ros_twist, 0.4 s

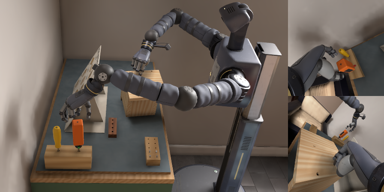R 490 -9 212, 18 29 -94, 21 92 33, 0, tips 21 44 81, 16 52 126, 7 43 74, -10 40 66, -22 39 59. L 713 453 268, -1 1 -100, -96 -26 1, 68, tips 15 -5 125, 24 -88 125, 6 -88 125, -10 -40 66, -21 -39 60. Base. Camera 466 1508 1093, 0 -83 -55, -100 -5 8

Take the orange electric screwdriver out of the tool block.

right_twist: {linear: {x: 0.000, y: 0.000, z: 0.000}, angular: {x: 0.00, y: 0.00, z: 0.00}}
right_gripper: {position: 0.000}
right_thumb: {thumb_x: 0.000, thumb_y: 0.000, thumb_z: 0.000}
right_index: {index_x: 0.000, index_y: -0.006, index_z: -0.003}
right_middle: {middle_x: 0.000, middle_y: 0.000, middle_z: 0.000}
right_ring: {ring_x: 0.000, ring_y: 0.000, ring_z: 0.000}
right_little: {little_x: 0.000, little_y: 0.000, little_z: 0.000}
left_twist: {linear: {x: -0.004, y: 0.004, z: -0.071}, angular: {x: -0.02, y: -0.01, z: 0.00}}
left_gripper: {position: 0.068}
left_thumb: {thumb_x: 0.000, thumb_y: 0.000, thumb_z: 0.000}
left_index: {index_x: 0.000, index_y: 0.000, index_z: 0.000}
left_middle: {middle_x: 0.000, middle_y: 0.000, middle_z: 0.000}
left_ring: {ring_x: 0.000, ring_y: 0.000, ring_z: 0.000}
left_little: {little_x: 0.000, little_y: 0.000, little_z: 0.000}
cmd_vel: {linear: {x: 0.000, y: 0.000}, angular: {z: 0.000}}
